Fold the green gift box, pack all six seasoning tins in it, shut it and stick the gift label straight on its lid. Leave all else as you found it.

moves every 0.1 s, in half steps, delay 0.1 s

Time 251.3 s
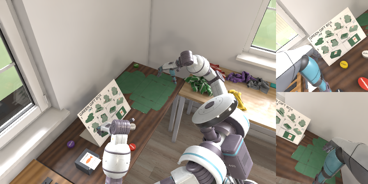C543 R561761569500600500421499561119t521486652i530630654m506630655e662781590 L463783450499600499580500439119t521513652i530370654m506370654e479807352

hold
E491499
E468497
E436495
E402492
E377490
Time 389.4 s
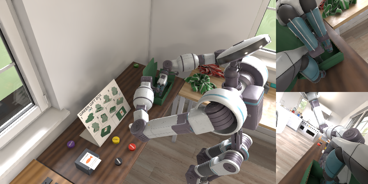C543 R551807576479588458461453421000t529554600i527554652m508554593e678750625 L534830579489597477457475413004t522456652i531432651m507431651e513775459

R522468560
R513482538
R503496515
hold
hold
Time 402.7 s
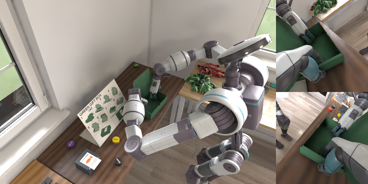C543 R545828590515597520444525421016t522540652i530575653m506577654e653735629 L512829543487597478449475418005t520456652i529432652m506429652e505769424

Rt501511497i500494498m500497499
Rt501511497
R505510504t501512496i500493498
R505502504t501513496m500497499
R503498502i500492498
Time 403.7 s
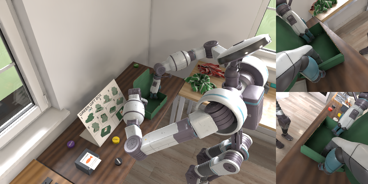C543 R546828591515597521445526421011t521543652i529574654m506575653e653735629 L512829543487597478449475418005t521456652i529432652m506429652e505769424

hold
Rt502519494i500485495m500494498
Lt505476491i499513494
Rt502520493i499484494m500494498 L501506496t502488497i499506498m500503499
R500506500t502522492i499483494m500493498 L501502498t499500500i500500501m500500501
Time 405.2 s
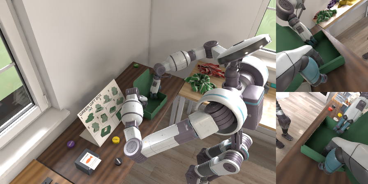C543 R546828591515597521445526421007t521545652i528572654m506573653e653735629 L512820543493599489445487418040t521473653i530413654m506412654e505767418

L514428508506500495500
L533434523513500490500
L553454533519502485500
L568474543526502480500e517528501
L577488547530500478500
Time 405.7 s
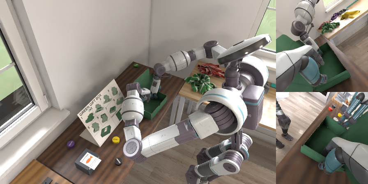C543 R546828591515597521445526421007t521545652i528571654m506572654e653735629 L523803550504600505444506418040t521472653i530412654m506412654e505768417

L581490550532500479500
L581492550531502479500
L578492550533502477500
L570494544529500479500
L556496536522500484500
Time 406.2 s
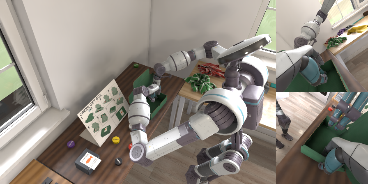C543 R546828591515597521445526421007t521545652i528571654m506572654e653735629 L543800563521593530447537424040t521472653i530412654m506412654e513779419

L534498521516500489500
L514500511
hold
hold
hold
L500502500
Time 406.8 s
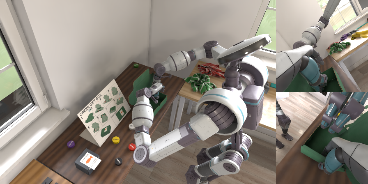C543 R546828591515597521445526421007t521545652i528571654m506572654e653735629 L550800567527588538449547428040t521472653i530412654m506412654e518785420

hold
L501502498
Ri501480491
hold
hold
hold
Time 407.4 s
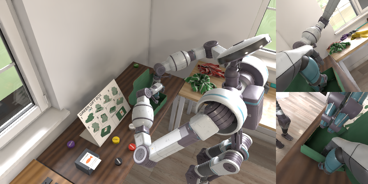C543 R546828591515597521445526421006t522545652i530571654m506572654e653735629 L550800567527588538449547428040t521472653i530412654m506412654e518785420

Lt501500500i500498500
R501504498500500500500 Lt521490500i501482501m500492502
Lt552466490i503454495m499464504
Lt562442470i505432480m499435497
Lt541427451i506437469m500423479
L500500500t502431447i504464477m501443474
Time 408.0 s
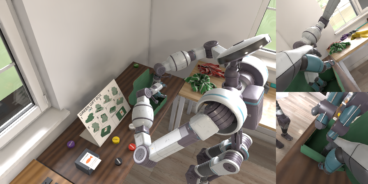C543 R546828591515597521444526421006t522545652i530571654m506572654e653735629 L550800567527588538449547428053t583430636i534353644m505360657e518785420

Lt483454464i502484487
Lt491482484i501493494
Lt494500501i495512511m500511508
Lt496518513i488550531m499560522
Lt485536517i489590532m500611497
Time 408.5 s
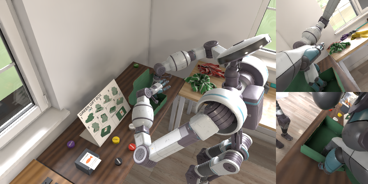C543 R546828591515597521444526421006t522545652i530571654m506572654e654735629 L550800567527588538449547428025t576376594i534335632m506327640e518785420

Lt472550510i495591516m502606458
Lt462550497i500565499m504561440
Lt471535495
Lt485517495
Lt492504495i500502499m500501495
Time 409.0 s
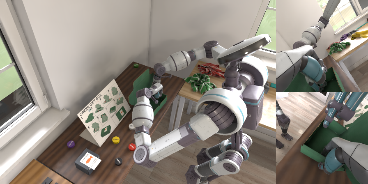C543 R546828591515597521444526421006t522545652i530571654m506572654e654735629 L550800567527588538449547428000t537442607i525436655m509445596e518785419

L502502504t498501496i500502499
L511506519t498502498
L522512534t498502498i499497501
L532516547t497501497i500502500
L532522550e510514546
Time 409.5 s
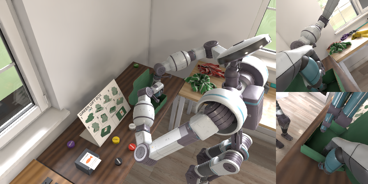C543 R546828591515597521444526421006t522545652i530571654m506572654e654735629 L553801572527588538449547428000t531445602i525437655m508446593e519787423

Rt504526489i499479490 L526528538e512512534
L517534523e514514518
L509536512
L505536506
R500506497 L500532503
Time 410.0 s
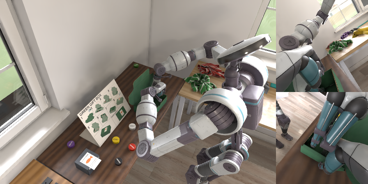C543 R546828591515597521444526421006t522545652i530571654m506572654e653735629 L558810580527588538449547428000t530445600i526440654m508446593e522790432

L500526500
L500520500
R500508497 L498524499
L500532500
R500510497 L500538500i500503499
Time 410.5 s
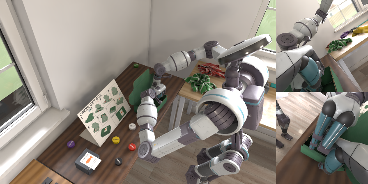C543 R546828591515597521444526421005t522545651i530570653m506572653e653735629 L558813580527588539449548428000t530445600i525438654m508446593e524792431

L500542503i501504499
L500544503i501506498
R498510499 L501546506i501508498
Ri499482492 L501546506i502510497
Li502511497
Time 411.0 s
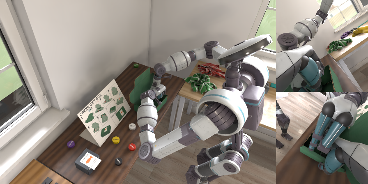C543 R546829591514597521444526421006t521544652i530569653m506571653e653736629 L558814579528587541450550429000t530445600i525433656m508446593e525793430

L501542506i502511497
L501526506i502512496
L500506503i502513496
L497482500i502514495
L492458491
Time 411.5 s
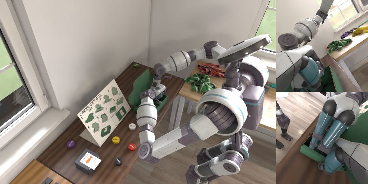C543 R546829591515597521444525421005t522544652i531568652m507570653e653736629 L558812579528588539449548428000t530445600i526441653m508446593e524792431

L474444468
L462450448i499497501
L460462444i499495502
L469470456i499495502e480474457
L482486478
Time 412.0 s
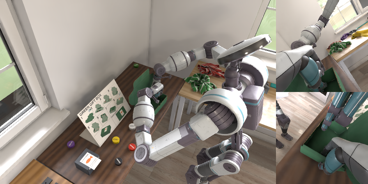C543 R546829591515597521444526421005t522544652i531569652m507570653e653736629 L551801569526588539449547428000t530446600i526442653m508446593e519787422

hold
L500504500
hold
L502504504
L509512515
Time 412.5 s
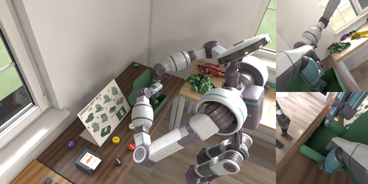C543 R546829591515597521444526421005t522544651i531569653m507570653e653736629 L549799567527588538449547428000t530446600i526440654m508446593e517785419

L519520527
L528526539
L530530543
L528530542
L524530534
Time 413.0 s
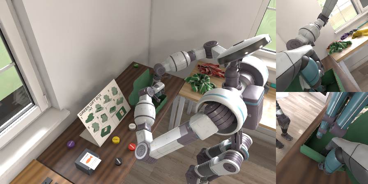C543 R546829591515597521444526421005t522544651i531569653m507570653e653736629 L555805576527588538449547428000t530446600i526440654m508446593e520788427

L514532521
L505532509
R500506500 L502530504
R500504500 L500526500
L500522500
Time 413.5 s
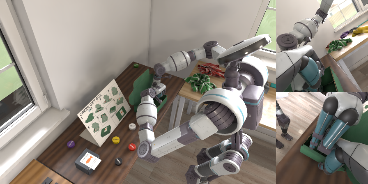C543 R546829591515597521444526421005t522544651i531569653m507570653e653736629 L558813580527588538449547428000t530446600i526439654m508446593e524792431

L498524499
R500506500 L497530500
R500508500 L499536502i501503499
L500540503i501505499
L500544503i501506498
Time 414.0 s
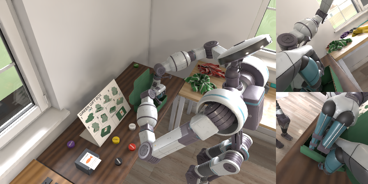C543 R546829591515597521444526421005t522544652i531569653m507570653e653736629 L558813579528587540449549429000t530445600i525436655m508446593e525793431

L499546504i501508498
L501546506
R500510500 L501546506i501509497
Li501510497
Rt505528489 Li502515495
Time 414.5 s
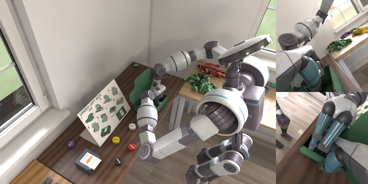C543 R546829591514597521444525421005t522544652i531568652m507570653e654736629 L558814579528587541450550429000t530445600i524432656m508446593e526793430

Li503516495
Li502514495
Li503515495
Li502514495
Li502513495
